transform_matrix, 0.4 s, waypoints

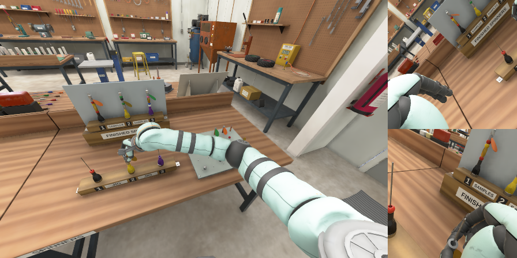R 545 98 119, -10 43 -89, 95 31 4, 2, tips 16 27 90, 16 46 92, 5 37 54. L 308 402 318, 0 0 -100, -100 0 0, 81, tips 13 10 103, 18 -89 104, 3 -90 105. Base. Head -20 32. Camera 153 -29 550, 72 -29 -63, -34 -94 5
right matrix: -0.294 0.950 -0.102 0.545 0.846 0.308 0.435 0.098 0.444 0.042 -0.895 0.119; gripper: 0.002; thumb: 0.016 0.027 0.090; index: 0.016 0.046 0.092; middle: 0.005 0.037 0.054
left matrix: -0.001 -1.000 -0.002 0.308 -1.000 0.001 -0.002 0.402 0.002 0.002 -1.000 0.318; gripper: 0.081; thumb: 0.013 0.010 0.103; index: 0.018 -0.089 0.104; middle: 0.003 -0.090 0.105
base: 0.000 0.000 0.000
head: -0.352 0.551

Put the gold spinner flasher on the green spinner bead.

right matrix: -0.296 0.950 -0.096 0.545 0.849 0.308 0.429 0.098 0.437 0.046 -0.898 0.119; gripper: 0.005; thumb: 0.015 0.025 0.091; index: 0.016 0.049 0.092
left matrix: -0.001 -1.000 -0.001 0.308 -1.000 0.001 -0.001 0.402 0.001 0.001 -1.000 0.318
